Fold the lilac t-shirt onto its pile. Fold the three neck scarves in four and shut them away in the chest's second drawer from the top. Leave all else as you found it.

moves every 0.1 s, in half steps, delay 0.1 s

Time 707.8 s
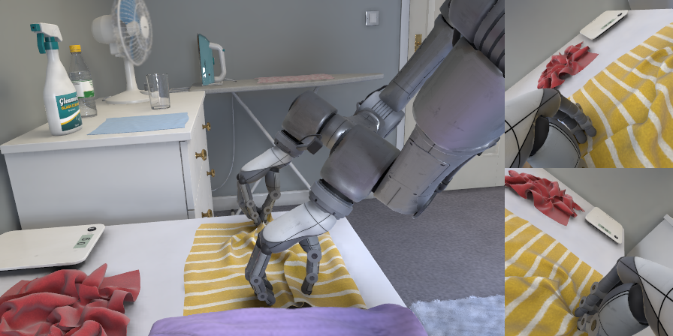C517 R496589454498600499400498499000t518545633i526556636m509557636r489552632e583553524 L504593395499600501600501505041t514478634i525421635m507422635r489422632e555495321

Rt505537479 Lt502477494i499512497m500505498r500505500
Rt505537479 Lt503467489i498519495m500509497
Rt505537479 L506506500t501479494i499513497r500505500
Rt505537479 Lt496519505i501489503m500496502r500496500
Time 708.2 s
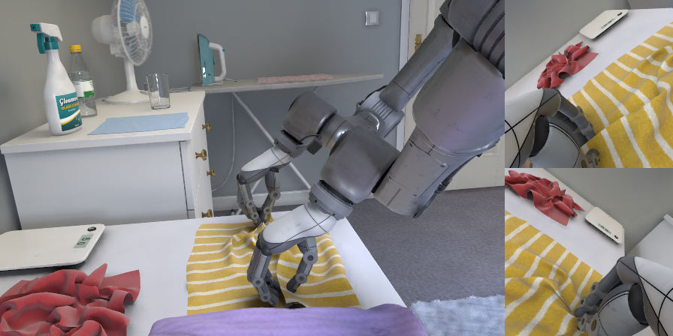C517 R496589454498600499400498499000t518545633i526556636m509557636r489552632e583553524 L504593395500600501600500506003t519452627i523437632m507429633r489427632e555495321

Rt505537479 Lt495528508i502484504
Rt505537479 Lt496523505
Rt505537479 Lt499507501i501492501m500497501
Rt505537479 Lt500503500i500496500m500499500
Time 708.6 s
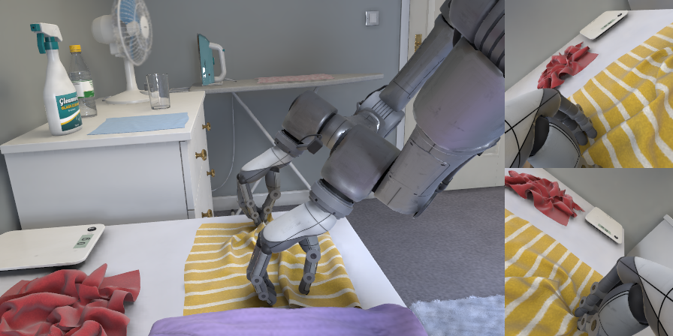C517 R496588454498600499400498499000t518545633i526556636m509557636r489552632e583553524 L504593395499600501600501505037t514476634i525423636m507424635r489422632e555495321

R502498501500500500500t505537479 L504498499500500500500
Rt505537479 Lt500501500
Rt505537479 Lt500499500i500502500
Rt505537479 Li500503500
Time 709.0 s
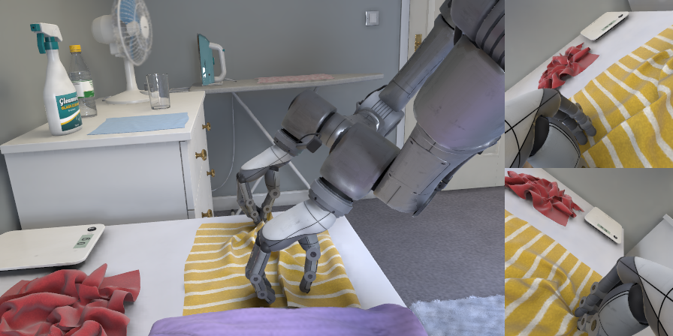C517 R496588454498600498400498499000t518545633i526556636m509557636r489552632e583553524 L504592395499600502600501506040t514477634i525420636m507423635r489422632e555495320

Rt505537479
Rt505537479 L504506501t500499500
Rt505537479 L504508501i500501500
Rt505537479 L504510499498500499500
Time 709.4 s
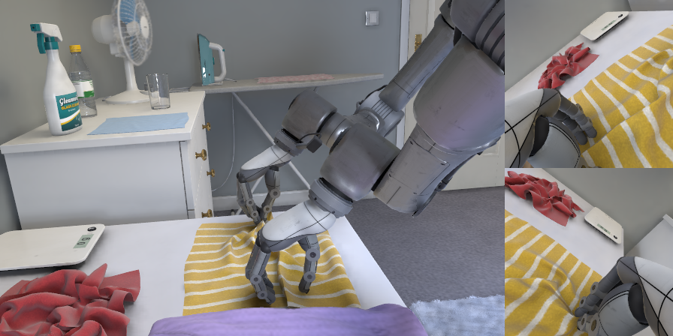C517 R496588454498600498400498499000t518545633i526556636m509557636r489552632e583553524 L504592395499600502600501506037t514476634i525422636m507423635r489422632e555495321

Rt505537479 L504510499
Rt505537479 L504510499498500499500
Rt505537479
Rt505537479
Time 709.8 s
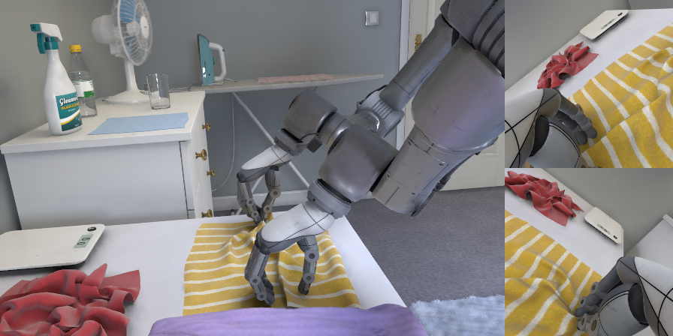C517 R496588454498600498400498499000t518545633i526556636m509557636r489552632e583553524 L504593395500600501600500506037t514476634i525424635m507423635r489422632e555495321

Rt505537479
Rt505537479
Rt505537479 Lt501497500i500503500m500502500r500504500
Rt505537479 L508510500t501495500i500505500m500504500r500506500
Rt505537479 L510510499m500504500r500506500
Rt505537479 L510510499t501494500i500505500m500505500r500506500
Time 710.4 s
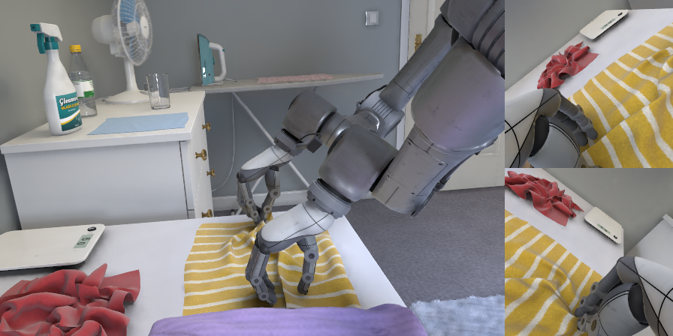C517 R496588454498600498400498499000t518545633i526556636m509557636r489552632e583553524 L504593395500600501600500506032t514475634i525427635m507426635r489427632e555495321

Rt505537479 Lt501495500i500505500m500504500r500506500
Rt505537479 L510510499t501495500i500505500m500505500r500506500
Rt505537479 Lt501494500i500506500m500505500r500506499
Rt505537479 L508510500t501494500i500506500m500505500r500506499
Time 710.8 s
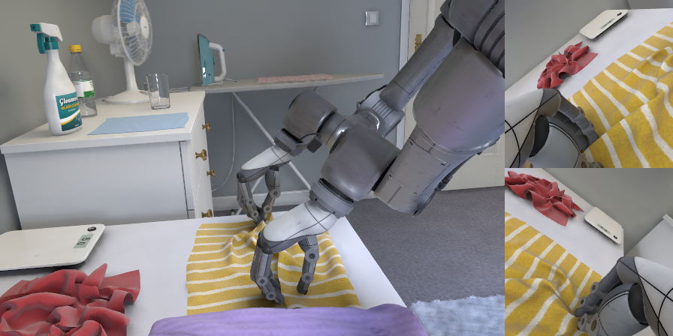C517 R496588454498600498400498499000t518545633i526556636m509557636r489552632e583553524 L505593395500600501600500506023t515471635i525432636m507432635r489434632e555495321

Rt505537479 L508510500498500500500t501493500i500506500m500505500r500506500
Rt505537479 L508510500t501492499i500506499m500505500
Rt505537479 L510512499t501492499i499507499m500505500r500505500
Rt505537479 Lt501492499m500505500r500506500
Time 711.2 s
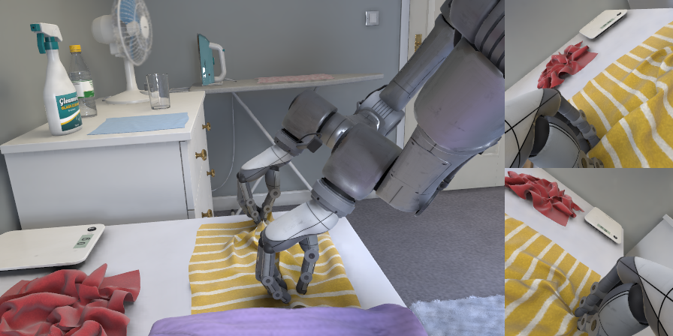C517 R496588454498600498400498499000t518545633i526556636m509557636r489552632e583553524 L505593395500600500600500506012t516467635i525440635m507438635r489441632e555495321

Rt505537479 Lt501492499i500505500m500505500
Rt505537479 Lt501497499i500506500m500505500r500505500
Rt505537479 Lm500506499
Rt505537479 Li499501499m500506500
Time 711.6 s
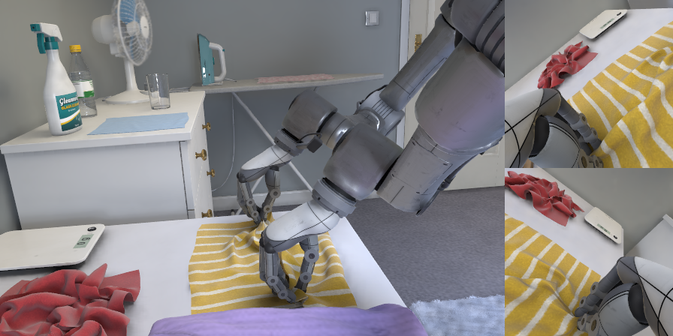C517 R496588454498600498400498499000t518545633i526556636m509557636r489552632e583553524 L506593395500600500600500506006t516466635i526443637m507444636r489448632e555495321

Rt505537479 L508510500t501492498i499505498m500501499
Rt505537479 Lt503476492i497513495m499504497
Rt505537479 Lt505463484i495521491m499507495
Rt505537479 Lt505461479i494523488m499510494
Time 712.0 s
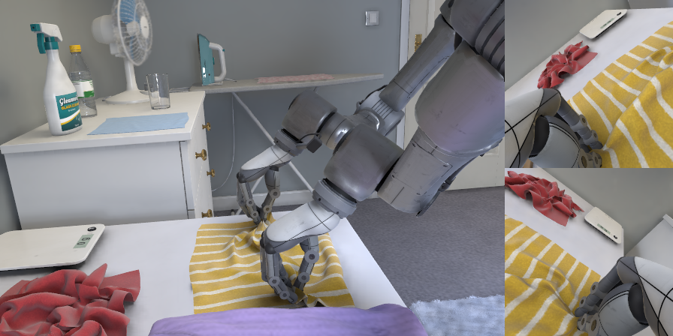C517 R496588454498600498400498499000t518545633i526556636m509557636r489552632e583553524 L506593395500600500600500506000t517460634i525447635m506446635r489449632e555496321

Rt505537479 Lt505461479
R504498499t505537479 L504502499t505461479i494524488m499511494
R504492499t505537479 L504496499t505461479
R504488499500498500500t505537479 L504488501t505462480i493525487
R506486499502496500500t505537479 L504482501498498500500t505463480e485488522
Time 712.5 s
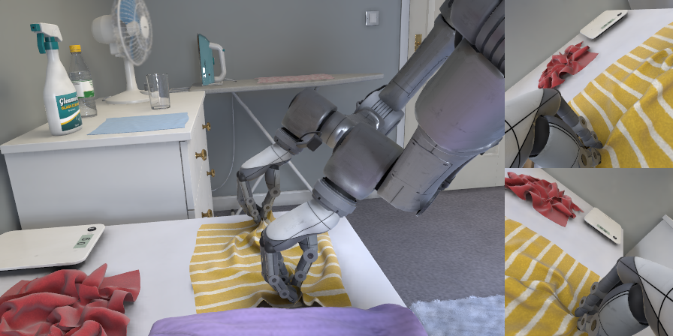C517 R496587454498600498400498499000t518545633i526556636m509557636r489552632e583552525 L506592395500600500600500506000t517457633i525445636m503450633r489450631e555495321

R506484499t505537479 L502478500t505464480
R504482499500498498500t505537479 L502478500t505464480
R504482499500496498500t505537479 L502480500500498498500t505464480
R504484499t505537479 L502480500t505464480
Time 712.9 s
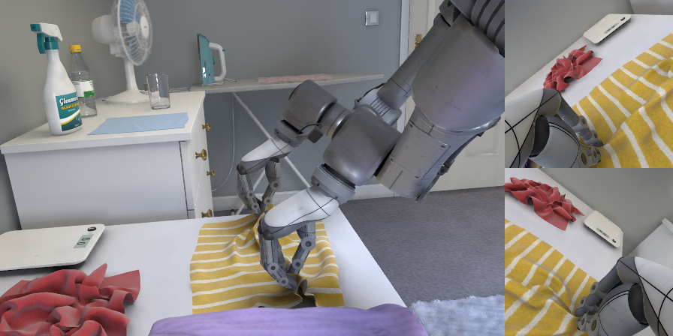C517 R496583454499600498400499497000t518545633i526556636m509557636r489552632e582551525 L505587395499600500600501507000t518455633i526445636m503451632r489450631e554491320

R504484499502498500500t505537479 L502480501t505464480
R504484499502498500500t505537479 L502480501t505464480
R506484499502496500500t505537479 L502480501498498500500t505464480
R506484499t505537479 L502480500t505465480m502508496e487492522
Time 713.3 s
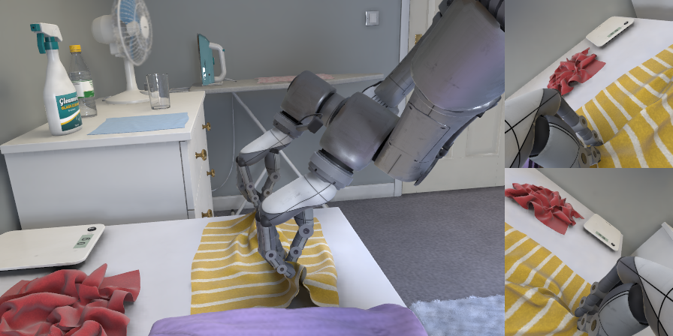C517 R496579454499600499400499495000t518545633i526556636m509557636r489552632e580549526 L504582395500600500600500508000t518455633i526445636m503450632r489450631e554487320

R503488497t505537479 L504486499t505465480e487492522
R503492497500498498500t505537479 L504492501t505464480
Rt505537479 Lt505464480i491527486
Rt505537479 L504502499t505464480
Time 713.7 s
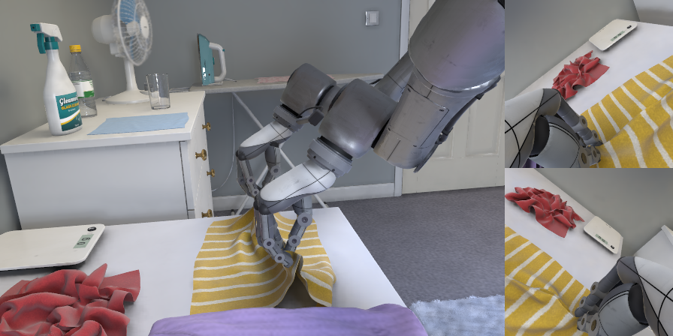C517 R497576454500600499400500493000t518545633i526556636m509557636r489552632e579548526 L504578395500600500600500509000t518455633i526445636m505450633r489449631e554484320

Rt505537479 Lt505464480m500510495
Rt505537479 Lt505464480
Rt505537479 Lt505464480
Rt505537479 Lt505464480
